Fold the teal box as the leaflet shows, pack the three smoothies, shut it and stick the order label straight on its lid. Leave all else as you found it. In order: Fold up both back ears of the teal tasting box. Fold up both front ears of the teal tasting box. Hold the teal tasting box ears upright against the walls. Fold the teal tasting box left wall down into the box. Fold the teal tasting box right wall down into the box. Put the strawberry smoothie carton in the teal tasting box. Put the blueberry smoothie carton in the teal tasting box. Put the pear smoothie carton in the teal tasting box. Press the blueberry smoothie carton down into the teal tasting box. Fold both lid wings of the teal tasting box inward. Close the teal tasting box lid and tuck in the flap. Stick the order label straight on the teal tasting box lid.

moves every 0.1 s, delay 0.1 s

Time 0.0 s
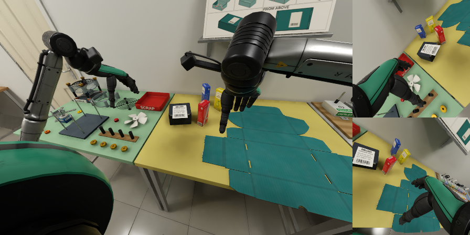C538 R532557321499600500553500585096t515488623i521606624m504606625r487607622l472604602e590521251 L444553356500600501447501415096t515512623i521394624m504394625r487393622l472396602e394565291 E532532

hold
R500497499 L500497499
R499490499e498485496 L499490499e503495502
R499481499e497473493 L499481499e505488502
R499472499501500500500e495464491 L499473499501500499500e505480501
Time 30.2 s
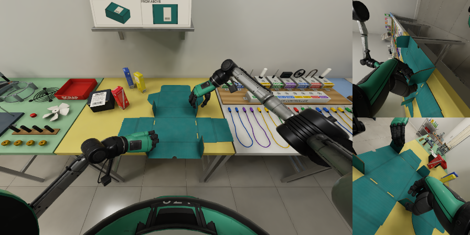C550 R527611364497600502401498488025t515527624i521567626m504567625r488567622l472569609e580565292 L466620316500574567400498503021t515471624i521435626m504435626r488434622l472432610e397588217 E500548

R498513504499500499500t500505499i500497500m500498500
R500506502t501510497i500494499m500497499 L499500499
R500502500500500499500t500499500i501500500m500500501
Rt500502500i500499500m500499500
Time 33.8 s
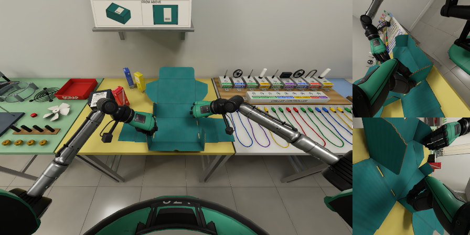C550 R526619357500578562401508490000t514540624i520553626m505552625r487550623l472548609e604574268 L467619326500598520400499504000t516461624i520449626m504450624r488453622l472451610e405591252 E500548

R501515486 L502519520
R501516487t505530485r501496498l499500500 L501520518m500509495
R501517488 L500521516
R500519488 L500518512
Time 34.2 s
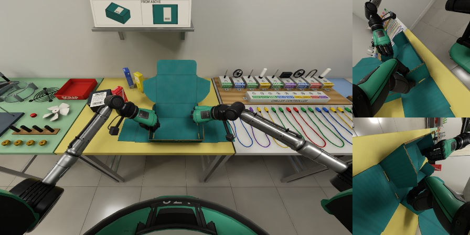C550 R526621352500576565401508490000t514540624i520553626m505551624r487549622l472548609e606574264 L468623333501598517400500504000t515460624i520448626m504448626r488456620l472451610e409592257 E500548

R499521488l502499500 L499514508
R497522489 L499509505
R496522491
R495519493t506530485m500494497r500498499
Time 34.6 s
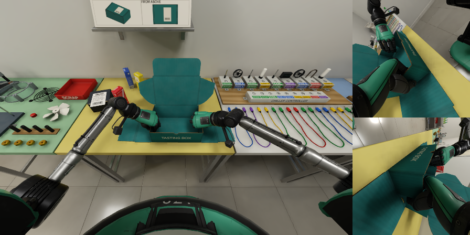C550 R526627348500575566401508491000t514540624i520553626m505551624r488548621l473548609e606575261 L468628337501599517400500504000t516460624i520448626m503448625r488456620l472451610e410592259 E500548

R495514495
R495512496t505530485m500494497r501497499
R496512496 Lt503471486m502510494
hold
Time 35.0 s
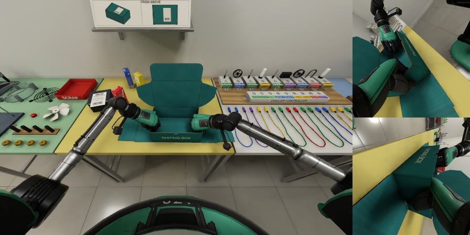C550 R525630347500575566401508491000t514540624i519553626m505550624r488547621l473548609e605577261 L468629337500598517400500504000t516460624i520449626m503448625r488456620l472451610e410592259 E500548

hold
L500502501
L500499500t502478490i500513494m501508495
L500499500t501492497i500505498m500503498
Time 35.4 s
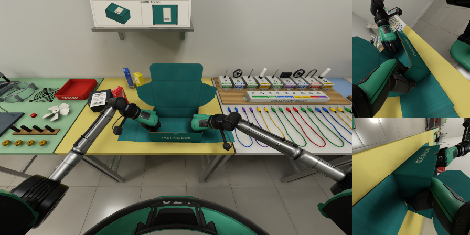C550 R524630347500575566401508491000t514539624i519552626m504550623r488546621l473548609e605577261 L468628337500598517400500504000t516460624i520449626m503448625r488456620l472451610e410592259 E500548

L500500500t500501500i500499500m500499500r500499500
Lt500501500m500499500r500498500l500498500
Lt500501500i499498500m500498500r500497500l500497500
Lt500502500i499498500m500498500r500497500l500496500
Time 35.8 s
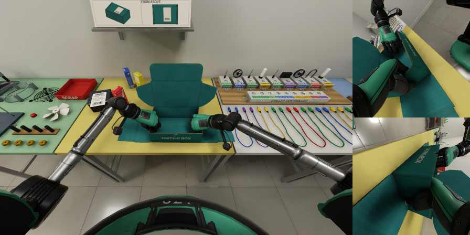C550 R524630347500575566401508491000t514539624i519552626m504550623r488546621l473548609e605577260 L468628337500598518400500504001t516463624i520447626m503447626r488455620l472450610e410592258 E500548

Lt500505500i499493500m500493500r500492501l500494500
Lt500509500i501487500m500490500r500486501l500485500
Lt499506500i501491500l500486500
Lm501496500r499491500l500491500
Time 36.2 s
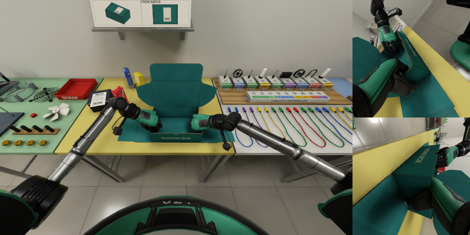C550 R524630347500575566401508491000t514539624i519552626m504550623r488546621l473548609e605577260 L468628337500598518400500504012t516468624i519440626m503440626r488447621l472443610e410592258 E500548

Lr499493501
Li501501499
L500499501i501500499l501499500
L500492500i501500500m500499500
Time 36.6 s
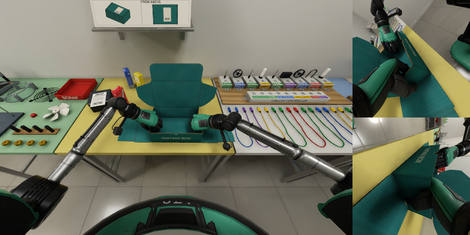C550 R524630347500575566401508491000t514539624i519552626m504550623r488546621l473548609e605577260 L468628337500598518400500504020t515471624i521436625m504436626r487436622l472434610e410592258 E500548

L501482500t500501500i500498500m500498499r500498500l500498500
L498464499
L493452499500499498500t500503500i500497500m500497500r500497500l500497500
L475456500499498494500e487493499
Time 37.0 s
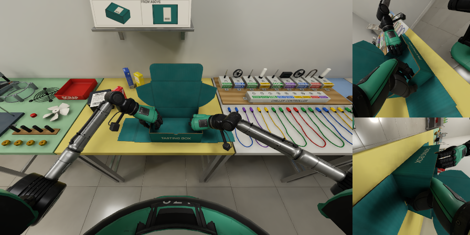C550 R524630347500575566401508491000t514539624i519552626m504550623r488546621l473548609e605577260 L469621336500598518400500504022t515471624i521434625m504434625r487434622l472432610e409591260 E500548

L456471503499497490500t500503500i500497500m500497500r500497500l500497500e483494490
L440489507499498490500m500498500e480493485
L434501510499499490500e482492487
L434513513499500490500
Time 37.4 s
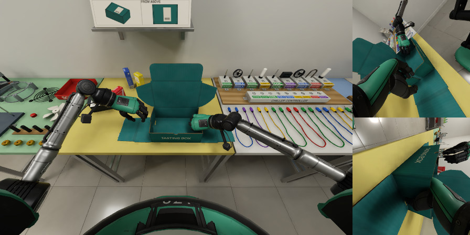C550 R524629347500575566401508491000t514539624i519552626m504550623r488546621l473548609e605577260 L454607337510598518401510501028t515474624i521431625m504431625r487431622l472429610e402588257 E500548

L438521515499500490500
L449533513499500491500
L462540511500500493500
L480538506500500496500
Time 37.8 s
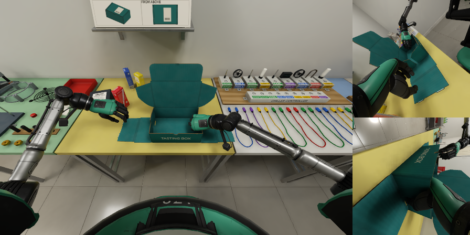C550 R524630347500575566401508491000t514539624i519552626m504550623r488546621l473548609e605577260 L429617341525595517403526500029t515475624i521431625m504431625r487430622l472428610e399585256 E500548

L492528503
L499516501
hold
hold
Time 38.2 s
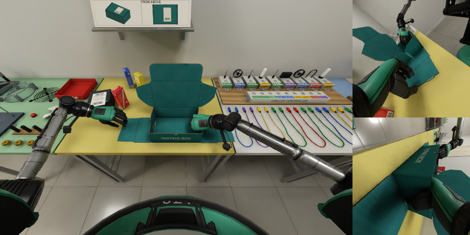C550 R524630347500575566401508491000t514539624i519552626m504550623r488546621l473548609e605577260 L425627342528595517404528501029t515475624i521431625m504431625r487430622l472428610e400586257 E500548

hold
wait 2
L500501502
L500501503
hold
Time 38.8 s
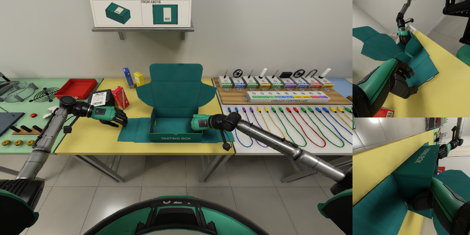C550 R524630347500575566401508491000t514539624i519552626m504550623r488546621l473548609e605577260 L425627342527595517404527500029t515475624i521431625m504431625r487430622l472428610e400586257 E500548

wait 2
L500503501
L500507500
L501510500
L501510500
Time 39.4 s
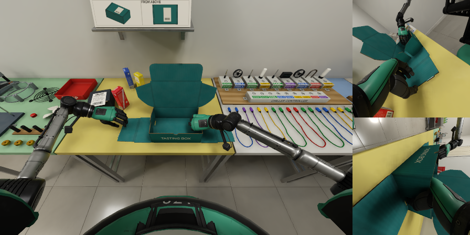C550 R524630347500575566401508491000t514539624i519552626m504550623r488546621l473548609e605577260 L426628343527595517404527501029t515475624i521431625m504431625r487430622l472428610e401587257 E500548

L502508501
L503506501
L505504501
L507504500t501501500
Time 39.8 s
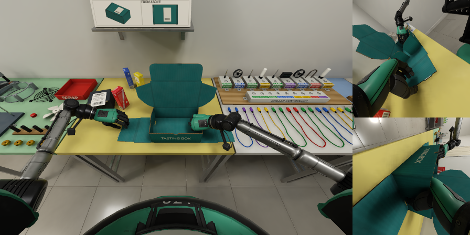C550 R524630347500575566401508491000t514539624i519552626m504550623r488546621l473548609e605577260 L426631343527595518404527500029t515475624i521431625m504431625r487430622l472428610e402587257 E500548

L508503501
L508502501
L507502501t502501501
L506503500
